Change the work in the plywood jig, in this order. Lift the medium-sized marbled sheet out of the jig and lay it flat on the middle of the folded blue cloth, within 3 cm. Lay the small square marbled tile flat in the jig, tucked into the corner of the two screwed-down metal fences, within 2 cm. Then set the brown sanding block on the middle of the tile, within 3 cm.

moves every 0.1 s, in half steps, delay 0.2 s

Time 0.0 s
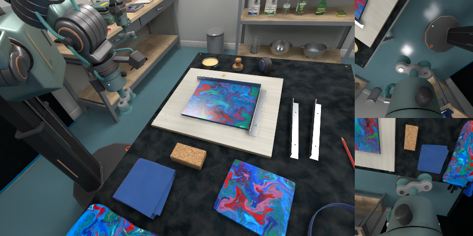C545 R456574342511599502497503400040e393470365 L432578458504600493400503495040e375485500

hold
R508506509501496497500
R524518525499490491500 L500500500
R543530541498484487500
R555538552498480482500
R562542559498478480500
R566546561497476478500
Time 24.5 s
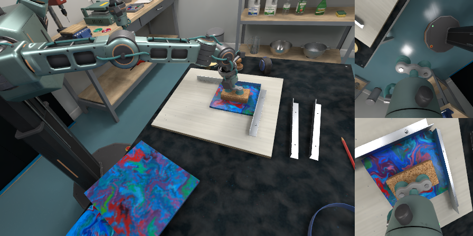C545 R541630408532595504580475445040e447560391 L432578458504600493400503495040e375485500

R496484501
R489466498501500497500
R478450496502500492500
R462440494504500485500
R450434491505500479500e465362519
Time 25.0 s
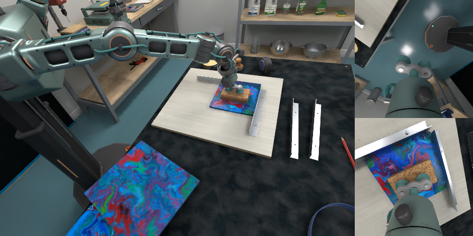C545 R539625408534594505579474445040e446543392 L432578458503600493400503495040e375485500

R442438486506500474500e455372519
R441446485508500473500e454392510
R445454487507500475500e457414505
R453464489505500479500e466438504
R468476493504500485500e477460501
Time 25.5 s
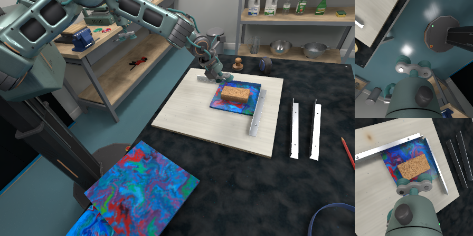C545 R527609406553584510573461443040e438515396 L431578458503600493400503495040e375485500

R488490496
hold
hold
hold
R498500501
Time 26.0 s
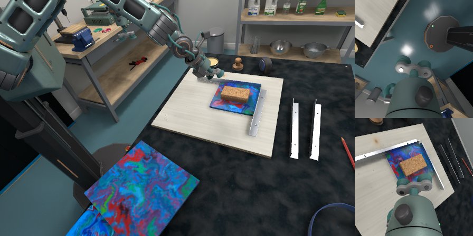C545 R520603404562577512568455442040e432506396 L432578458504600493400503495040e375485500

hold
R496500501
R496500501
R498500501
hold
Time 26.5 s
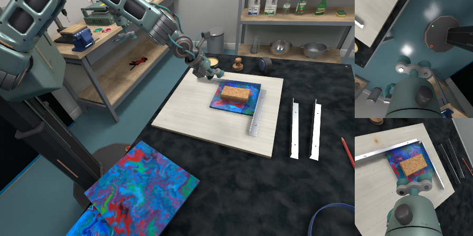C545 R520604404562577512568455442040e432506396 L432578458504600493400503495040e375485500

hold
hold
hold
hold
hold
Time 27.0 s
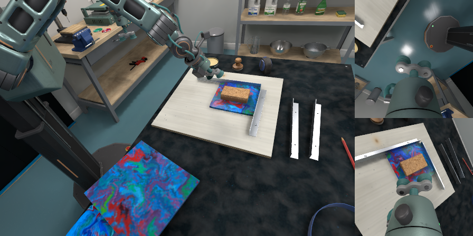C545 R519604405562577512568455442040e432506396 L432578458504600493400503495040e375485500

hold
hold
hold
hold
hold
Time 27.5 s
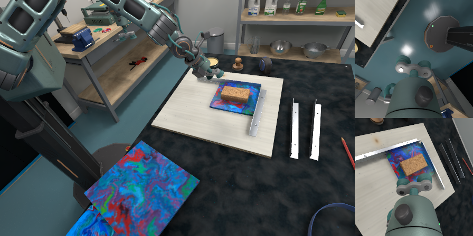C545 R519604405562577512568455442040e432506396 L432578458504600493400503495040e375485500

done
